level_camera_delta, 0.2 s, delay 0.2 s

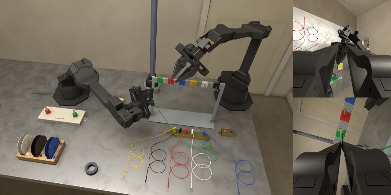R 20 643 710, 46 4 89, 31 93 -20, 2. L 106 511 629, -67 63 -39, -73 -66 18, 16. Camera 889, 0 70 72, 100 0 0

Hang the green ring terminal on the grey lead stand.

R497496510500500500498 L500500500500500500500
